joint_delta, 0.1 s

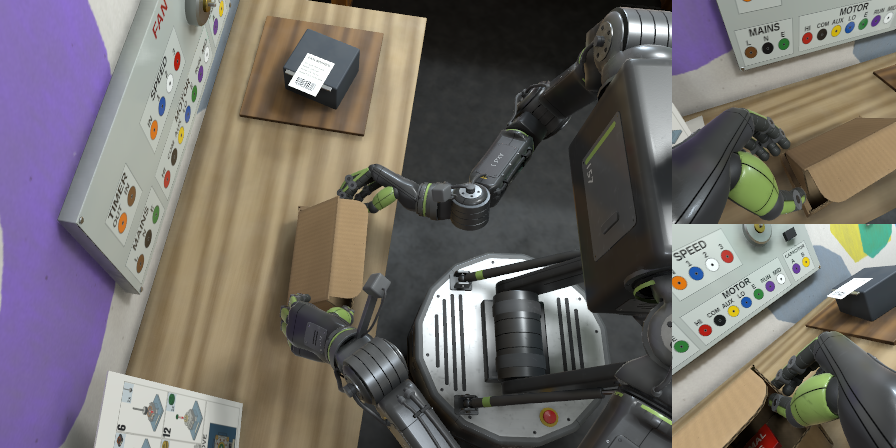R joints 5 18 -51 117 -56 -76 141, 458 -84 897, 85 36 -38, 43 -90 10, 3, tips 16 36 125, 21 54 127, 4 55 124, -13 52 121, -28 51 110. L joints 62 55 -63 112 73 -55 52, 483 130 978, -16 -48 -86, -98 20 7, 48, tips 15 -15 124, 21 -78 126, 3 -78 126, -13 -78 122, -28 -80 110. Torso joints 433. Base. Camera 461 416 1973, 1 -39 -92, -100 -3 1

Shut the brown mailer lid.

R500501500499501502500497t499508498i499490496m500500500r500500500l500500500 L548413483443533439409501t500500500i500500500r500500500l500500500 B500500500
